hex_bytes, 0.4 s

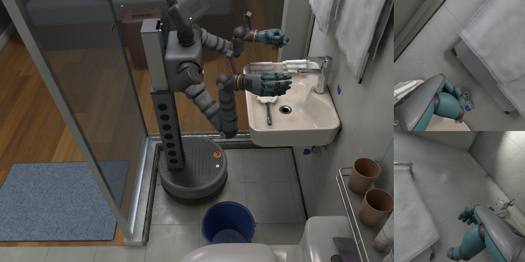R 241 736 921, 100 0 7, 7 -47 -88, 73, tips 15 3 124, 21 90 126, 4 91 125, -12 91 122, -28 95 106. L 329 841 1289, 55 7 -83, -83 -2 -55, 0, tips 31 -55 81, 19 -37 120, 6 -43 75, -10 -40 66, -22 -39 59. Camera 1903, -6 73 68, 100 8 0

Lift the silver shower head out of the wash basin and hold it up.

7656BA831A9C78A5C59998068A47F47FF7957FB8017B27FA8007BA80080278281881989F8C976458C9C1FFF80281981A7FA80E7DE800800800800800800800800800
